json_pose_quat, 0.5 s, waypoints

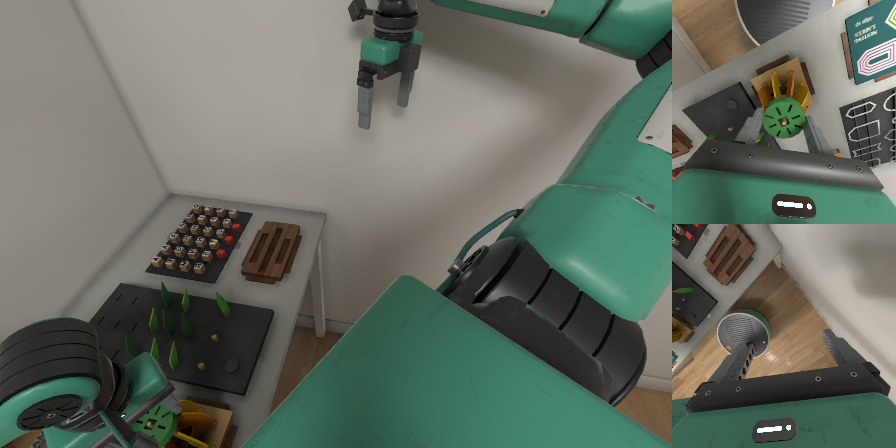R 410 -527 402, 0 0 -100, 0 -100 0, 110. L 366 42 156, 0 0 -100, 4 100 0, 58. Base. Camera 109 -62 655, 47 -52 -71, -74 -67 0
{"right": {"position": [0.410, -0.527, 0.402], "rotation": [0.001, -1.000, 0.000, 0.001], "gripper": 0.110}, "left": {"position": [0.366, 0.042, 0.156], "rotation": [0.002, -0.019, -1.000, -0.002], "gripper": 0.058}, "base": [0.000, 0.000, 0.000]}

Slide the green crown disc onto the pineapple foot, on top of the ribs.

{"right": {"rotation": [0.000, -1.000, 0.000, 0.001]}, "left": {"position": [0.366, 0.042, 0.149], "gripper": 0.054}}
